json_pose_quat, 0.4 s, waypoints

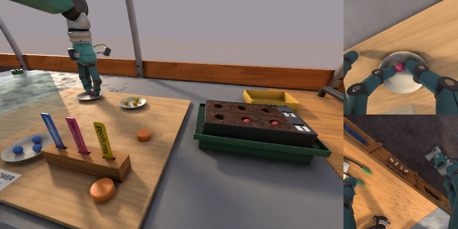R 166 -523 224, 0 0 -100, -71 70 0, 126, tips 0 -75 146, 12 74 147, -12 74 147. L 579 432 30, 0 0 -100, -43 -90 0, 40, tips 0 16 145, 12 -69 147, -12 -14 146. Base. Head 18 29. Camera 191 28 207, 83 27 -48, 31 -95 0
{"right": {"position": [0.166, -0.523, 0.224], "rotation": [0.001, -0.386, 0.923, 0.000], "gripper": 0.126, "thumb": [0.000, -0.075, 0.146], "index": [0.012, 0.074, 0.147], "middle": [-0.012, 0.074, 0.147]}, "left": {"position": [0.579, 0.432, 0.030], "rotation": [0.001, -0.975, 0.222, -0.001], "gripper": 0.040, "thumb": [0.000, 0.016, 0.145], "index": [0.012, -0.069, 0.147], "middle": [-0.012, -0.014, 0.146]}, "base": [0.000, 0.000, 0.000], "head": [0.318, 0.498]}

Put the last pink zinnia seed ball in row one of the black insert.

{"right": {"position": [0.166, -0.523, 0.223]}, "left": {"gripper": 0.034, "thumb": [0.000, 0.011, 0.145], "index": [0.012, -0.069, 0.146], "middle": [-0.012, -0.011, 0.146]}, "head": [0.316, 0.497]}
